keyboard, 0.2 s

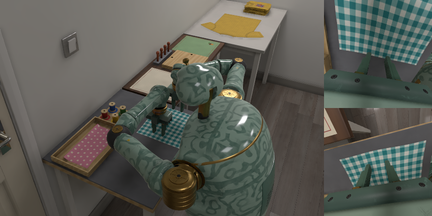R 91 960 1271, 0 100 0, 88 0 -47, 36. L -5 961 1090, -1 100 -1, 88 0 -47, 36. Base. Camera 1004, 1 60 80, 100 -1 0

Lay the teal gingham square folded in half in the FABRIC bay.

R> d8 f12 w2 L> d9 f12 w3
